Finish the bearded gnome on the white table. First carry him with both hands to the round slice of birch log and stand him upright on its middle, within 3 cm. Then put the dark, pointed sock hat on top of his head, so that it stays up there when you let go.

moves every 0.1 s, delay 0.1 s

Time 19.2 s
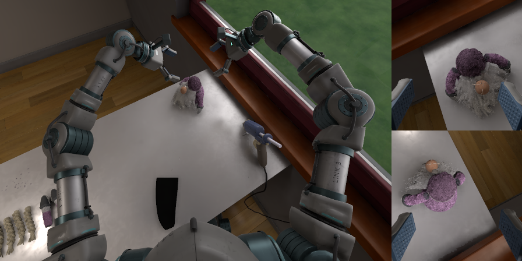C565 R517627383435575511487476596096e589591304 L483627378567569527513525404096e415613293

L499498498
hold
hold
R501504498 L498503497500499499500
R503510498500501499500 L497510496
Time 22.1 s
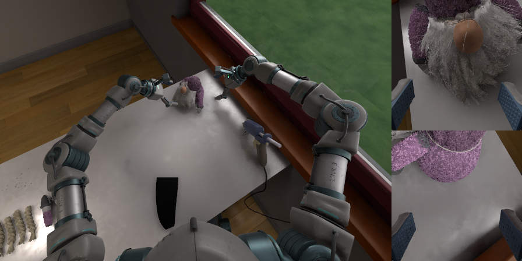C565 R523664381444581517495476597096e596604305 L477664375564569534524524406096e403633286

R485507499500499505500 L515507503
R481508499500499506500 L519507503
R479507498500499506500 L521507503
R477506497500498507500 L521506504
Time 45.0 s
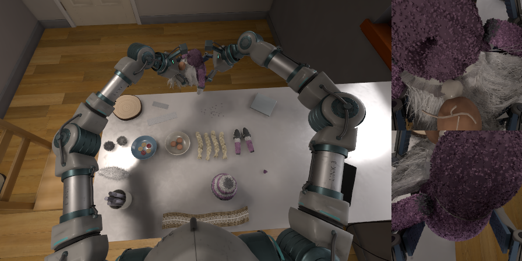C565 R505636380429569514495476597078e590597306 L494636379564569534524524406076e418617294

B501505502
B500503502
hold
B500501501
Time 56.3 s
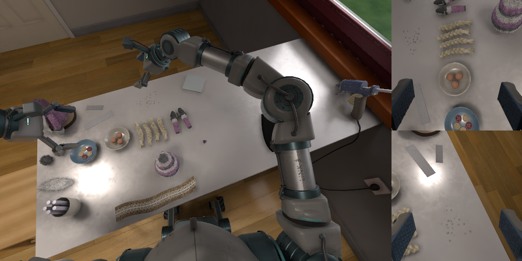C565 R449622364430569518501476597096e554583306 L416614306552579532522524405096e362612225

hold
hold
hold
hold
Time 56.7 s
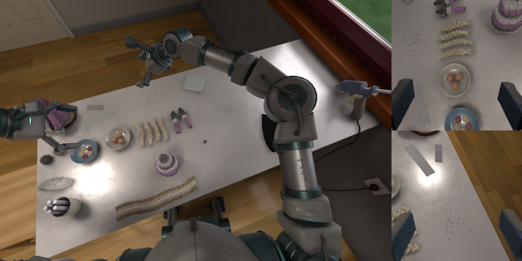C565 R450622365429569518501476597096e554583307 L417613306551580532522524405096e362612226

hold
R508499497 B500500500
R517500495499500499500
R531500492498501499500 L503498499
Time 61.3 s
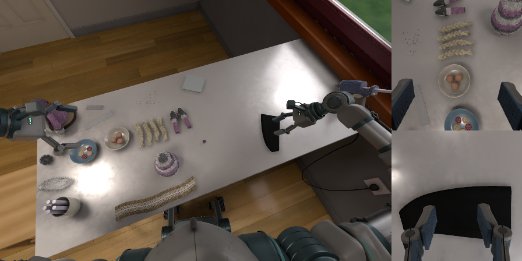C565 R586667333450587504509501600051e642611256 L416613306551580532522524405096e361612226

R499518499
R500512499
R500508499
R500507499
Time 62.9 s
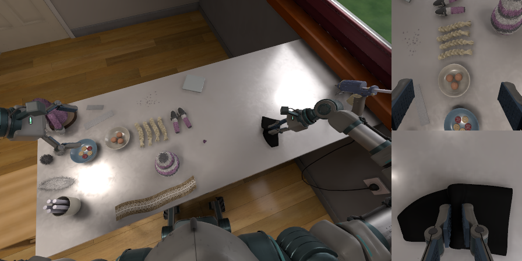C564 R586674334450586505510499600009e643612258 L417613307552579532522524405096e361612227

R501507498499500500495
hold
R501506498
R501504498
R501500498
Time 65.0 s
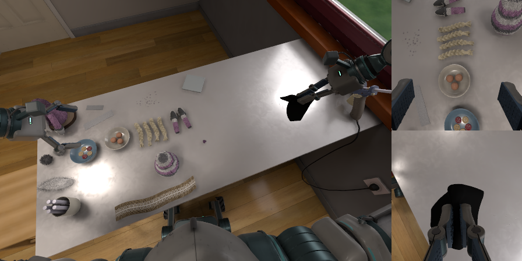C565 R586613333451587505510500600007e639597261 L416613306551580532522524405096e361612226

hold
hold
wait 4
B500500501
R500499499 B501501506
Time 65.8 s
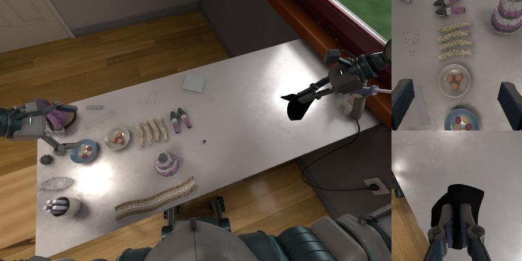C565 R586613333450587505510500600007e639597261 L416613306551580532522524405096e361612226

B503502515
B505504525
B506506535
B507507544
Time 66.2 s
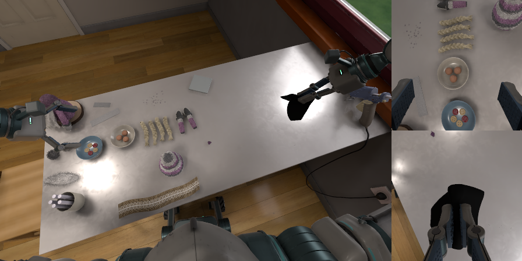C565 R586614334450587505510500600007e637597261 L416613306551580532522524405096e360612226

B509508552
B510509559
B511510565
B512511571
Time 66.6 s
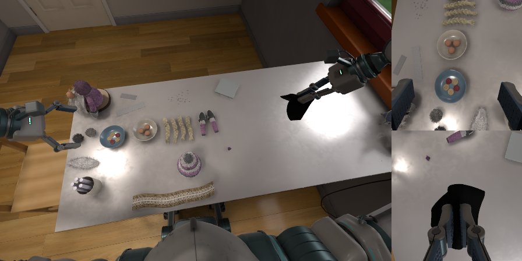C565 R586614333450587505510500600007e638597261 L416613306551580532522524405096e360612226

R499498498 B513512575
B513512578
B514513580
B514513581
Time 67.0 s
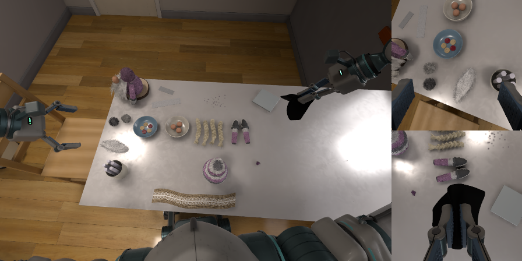C565 R586614333450587505510500600007e638597261 L416613306551580532522524405096e360612226

B513513580
B513512578
B513512574
B512511570
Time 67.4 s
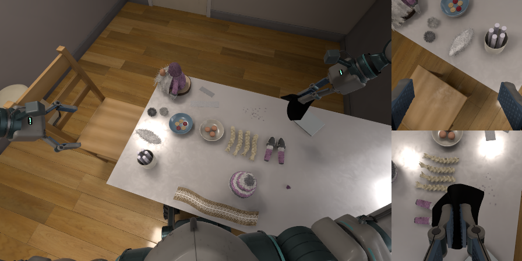C565 R586614333451587505510500600007e639597261 L416613306551579532522524405096e361612226

B510510565
B510509559
B509508551
B507506543
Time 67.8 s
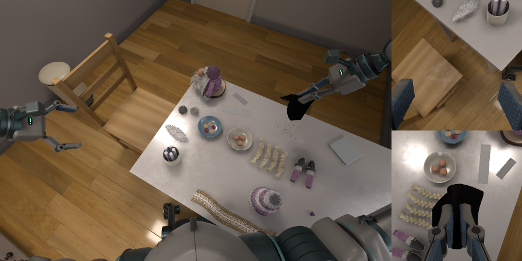C565 R586613333451587505510500600007e639597261 L417613306552579532522524406096e361612226

B506505535
R502499498501500501500 B505504525
R502499499 B503502515
hold
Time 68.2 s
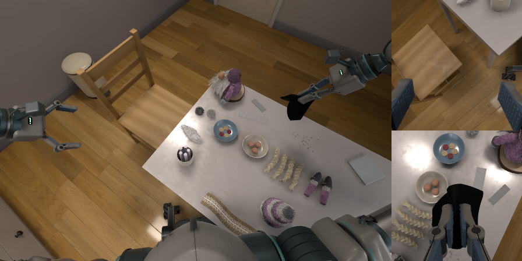C565 R586614333450587505510500600007e640598260 L417614306552579532522524405096e362612226

hold
hold
hold
hold
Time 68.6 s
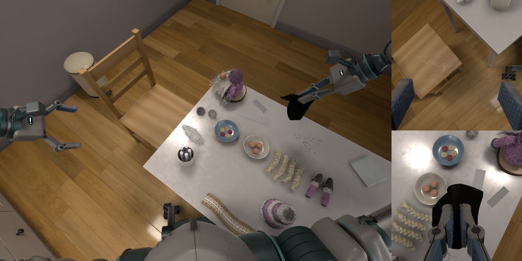C565 R586614334450586505510500599007e639598260 L416613306551580532522524405096e361612226

hold
R494498502500501500500
R487498507500503500500
R477498513500505499500
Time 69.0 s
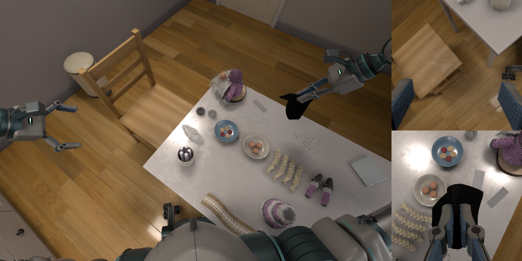C564 R583614335450586506512500599007e638597262 L416613306551580532522524405096e361612226

R469498518500507499500
R460498523500510499500
R454498527500512499500
R451498529500512500500e474480529
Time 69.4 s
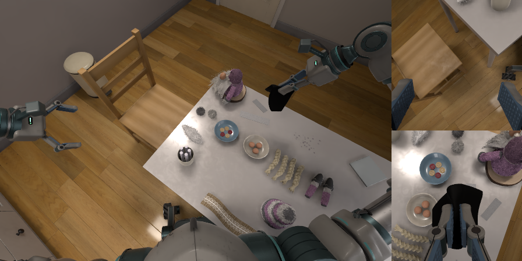C565 R570614344453587511524500597007e633593268 L416613306551580532522524405096e361612226

R451497530501512500500e471479528
R451497529501512500500e467481530
R452497528501513501500e466483528
R457498526501512501500
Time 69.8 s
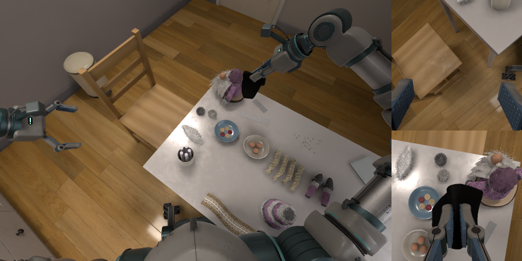C565 R546613358456587520542500591007e618582283 L416613306551580532522524405096e361612226

R465498521501509501500
R476498515501507501500
R485498510501505501500
R494498504
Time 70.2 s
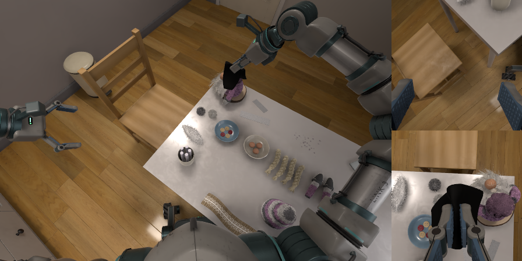C565 R534613365458587525551500586007e608579290 L417614306551579532522524405096e361612226

hold
R501498499501501501500
hold
hold
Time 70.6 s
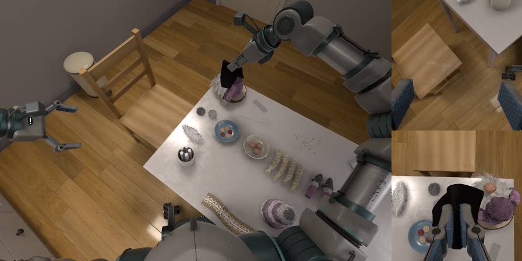C565 R533613366457586526552500586007e608579290 L417613306551579532522524405096e361612226

R502499499
hold
R502499499
R503498499
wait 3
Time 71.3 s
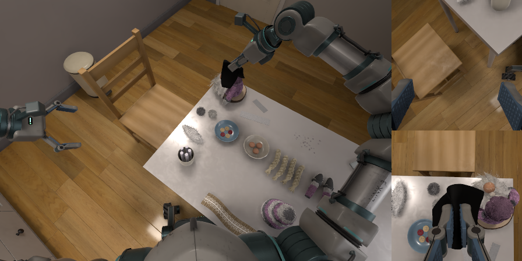C565 R534613366457586526552500586007e609579290 L417614306551579532522524405096e361612226

R501499499
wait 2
R504499502
R507500507
R510501514500501500500
R513503520
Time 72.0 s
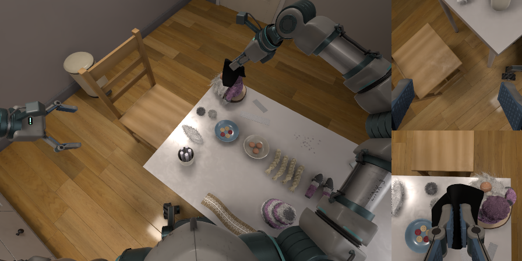C565 R536614369457587526552500585007e608580291 L417613306551579532522524405096e361612226

R517504525
R520504528e485506513
R520506528
R517508524
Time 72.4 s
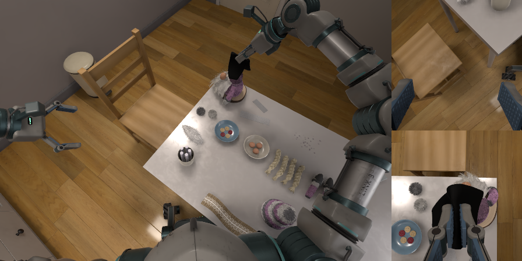C565 R544616381457587525552501585007e603583295 L417613306551580532522524405096e361612226

R513513518
R509516512
R505518505
R503520501501501499500
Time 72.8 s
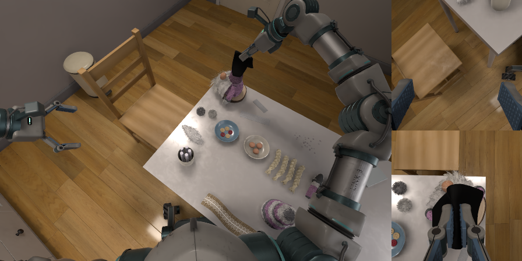C565 R547623387457587526552501585007e601587298 L417613306551579532522524405096e361612226

R502520499
R501518499
R501514499
R501511499
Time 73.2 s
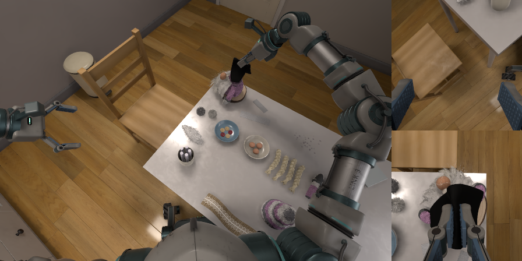C565 R547631387458587526552500585007e603590299 L417613306551579532522524405096e361612226

R501507498
R501504498
R501501499
hold
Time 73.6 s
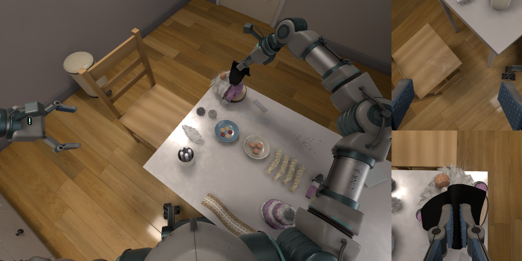C565 R548634387458587526552500585007e604592299 L417613306551579532522524405096e361612226

hold
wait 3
R500499498
R499498498e495497502
R500498499
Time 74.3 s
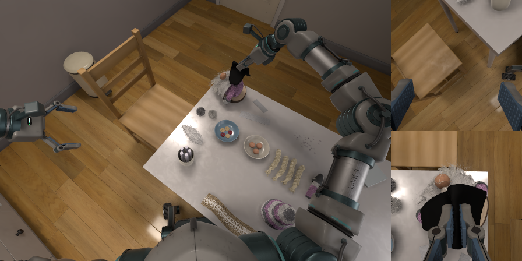C565 R547634387458587526552500585007e603591299 L417613306551579532522524405096e361612226

hold
hold
R501499499500500500518
R501500499
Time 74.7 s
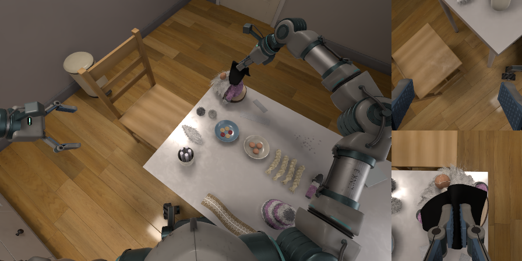C565 R547634387458587526552500585011e603591299 L417613306551579532522524405096e361612226

hold
R500500498500500500524
R501500498
R501500499
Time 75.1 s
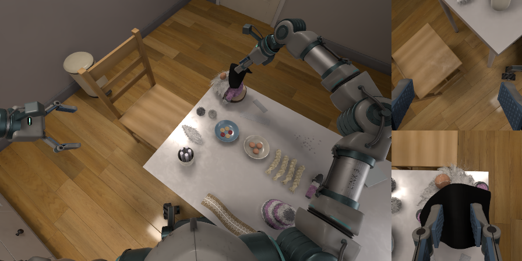C565 R547635387458587526552500585041e603591299 L417613306551579532522524405096e361612226

hold
R500497499
R501493499
R501488498
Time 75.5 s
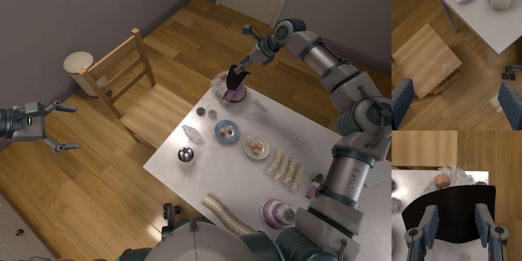C565 R547634387458587526552500585045e603591299 L417613306551579532522524405096e361612226

R502481497
R504474496500500501540
R507465494500500501540
R510458493500500500540
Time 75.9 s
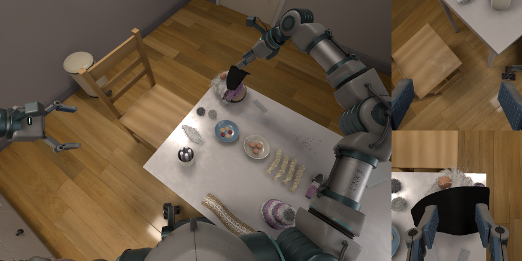C565 R549624386457587526552500585058e603587297 L417613306551579532522524405096e361612226

R512453492500500500539e492481497
R512451492
R511454492
R510462493
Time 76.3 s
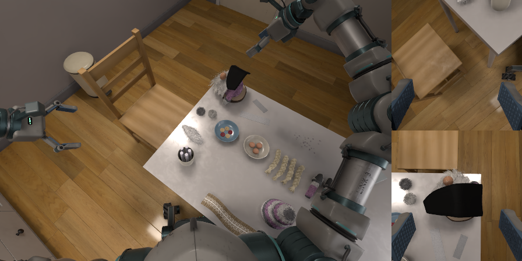C565 R553604384457587526552500585096e601580295 L417613306551579532522524405096e361612226

R507473495
R505482496
R503490497
hold
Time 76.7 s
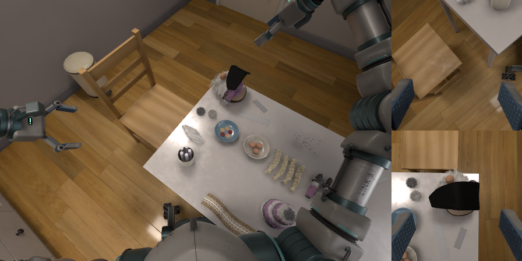C565 R555596382457587526552500585096e599577295 L417613306551579532522524405096e361612226

hold
hold
hold
hold
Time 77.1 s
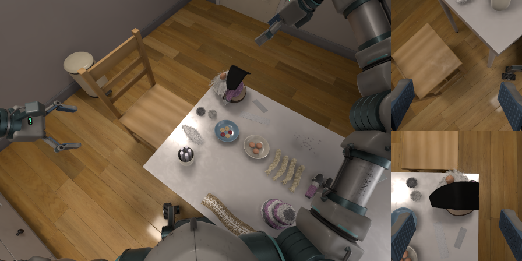C565 R555596382457587526552500585096e599577295 L417613306551579532522524405096e361612226

hold
hold
hold
hold
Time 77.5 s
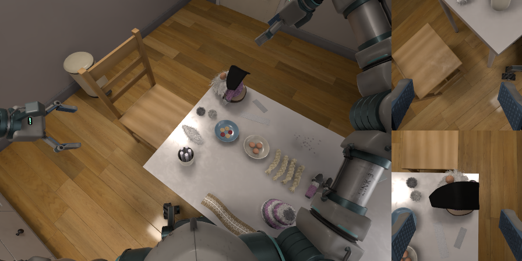C565 R555596382457587526552500585096e599577295 L417613306551579532522524405096e361612226

done
